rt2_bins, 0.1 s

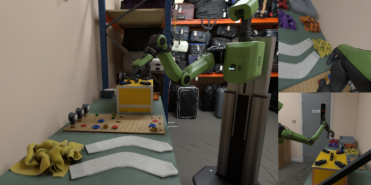R 686 -224 271, 0 -7 -100, 100 -8 0, 27, tips 16 18 106, 16 76 107, 6 44 74, -10 41 66. Base. Camera 1240 396 391, -64 -74 -20, -75 66 0

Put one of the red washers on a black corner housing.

0 126 126 123 128 128 126 182 128 128 128 128 128 128 128 128 128 128 128 128 128 128 128
